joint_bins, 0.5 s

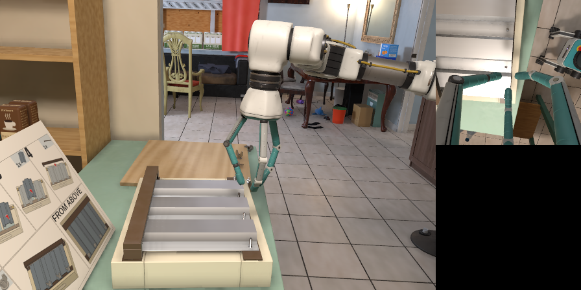R joints 103 6 -83 91 94 -96 -83, 581 139 159, 4 3 -100, -98 20 -4, 31, tips 0 -22 199, 18 11 199, -19 11 198. Torso joints 260. Base. Camera 517 855 483, 18 -93 -32, -98 -21 4

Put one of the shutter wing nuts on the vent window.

128 181 127 150 132 124 189 52 128 128 128 128 128 128 128 128 128 128 128 128 128
